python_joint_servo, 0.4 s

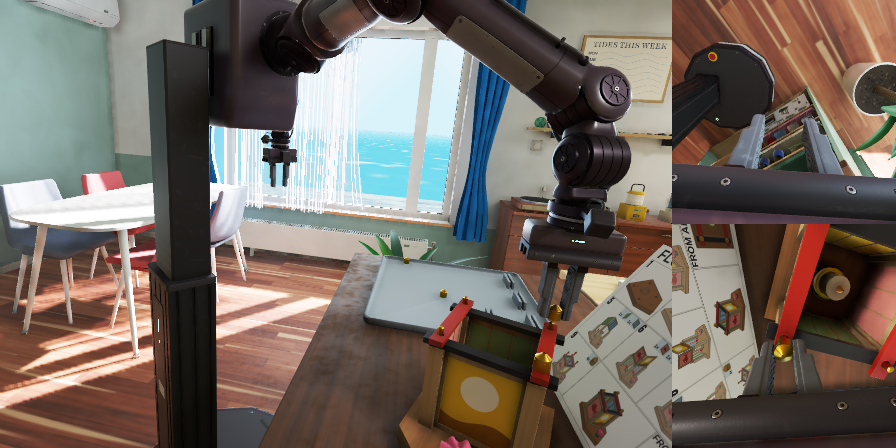R joints 56 107 -95 71 -56 20 22, 172 -723 194, 0 0 -100, -62 79 0, 17. L joints 84 69 -105 136 -77 -16 66, 299 235 217, 0 0 -100, 100 1 0, 36. Torso joints 942. Base. Camera -391 -898 422, 63 74 -25, 77 -63 7
right.servo_j([0.981, 1.860, -1.667, 1.243, -0.975, 0.356, 0.391])
right.gripper.move(0.017)
left.servo_j([1.471, 1.199, -1.828, 2.367, -1.343, -0.279, 1.148])
left.gripper.move(0.036)
torso.move(0.942)
base.move(0.000, 0.000, 0.000)

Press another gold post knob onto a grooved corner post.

right.servo_j([0.979, 1.843, -1.693, 1.232, -0.945, 0.362, 0.403])
right.gripper.move(0.008)
